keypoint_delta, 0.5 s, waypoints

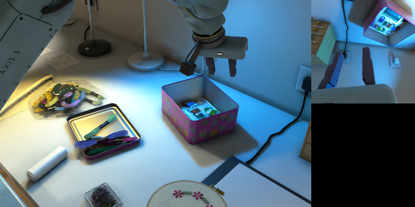R 131 397 699, 23 95 22, -90 12 43, 38. Camera 684, -1 58 82, 100 2 0

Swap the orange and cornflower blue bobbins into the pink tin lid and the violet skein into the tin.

R520521558512480553511506473
